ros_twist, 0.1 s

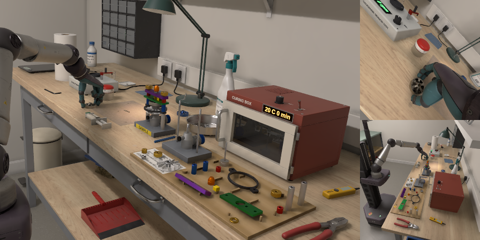R 548 495 17, 0 0 -100, 96 26 0, 52, tips 15 13 124, 24 81 126, 7 80 126, -10 40 66, -21 39 59. Base. Camera -73 -907 456, 58 75 -31, 80 -59 7

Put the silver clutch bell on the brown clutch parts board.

twist: {linear: {x: 0.000, y: 0.000, z: 0.000}, angular: {x: 0.00, y: 0.00, z: 0.00}}
gripper: {position: 0.044}
thumb: {thumb_x: 0.000, thumb_y: 0.010, thumb_z: 0.000}
index: {index_x: 0.000, index_y: -0.024, index_z: 0.000}
middle: {middle_x: 0.000, middle_y: -0.023, middle_z: 0.000}
ring: {ring_x: 0.000, ring_y: 0.000, ring_z: 0.000}
little: {little_x: 0.000, little_y: 0.000, little_z: 0.000}
cmd_vel: {linear: {x: 0.000, y: 0.000}, angular: {z: 0.00}}
